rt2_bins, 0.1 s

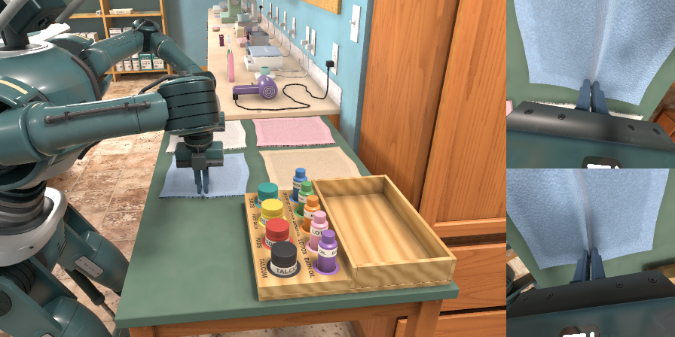R 354 50 19, 0 6 -100, 100 -6 -1, 5. L 368 260 19, 0 -5 -100, -100 6 0, 5. Base. Camera 396 -853 522, 8 89 -45, 99 -11 -2

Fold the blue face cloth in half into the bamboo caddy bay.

0 128 128 135 128 128 128 243 128 128 135 128 128 128 243 128 128 128
